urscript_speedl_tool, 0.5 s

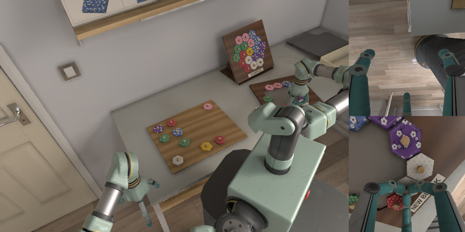R 515 964 980, 0 100 0, 16 0 -99, 7, tips 0 -12 132, 9 5 132, -11 6 132. L -228 822 411, 0 100 0, 62 0 79, 142, tips 0 82 147, 71 -41 147, -71 -41 147. Base. Camera 1781, -10 70 71, 99 14 0

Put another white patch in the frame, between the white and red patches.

speedl(in_tool([0.000, 0.000, 0.000, 0.00, 0.00, 0.00]), a=5) # right
rq_move(236) # right
set_thumb([0.000, -0.019, 0.010]) # right
set_index([0.023, 0.012, 0.016]) # right
set_middle([-0.023, 0.015, 0.016]) # right
speedl(in_tool([0.000, 0.000, 0.000, 0.00, 0.00, 0.00]), a=5) # left
rq_move(0) # left
set_thumb([0.000, 0.000, 0.000]) # left
set_index([0.000, 0.000, 0.000]) # left
set_middle([0.000, 0.000, 0.000]) # left
set_base([0.000, 0.000, 0.000])
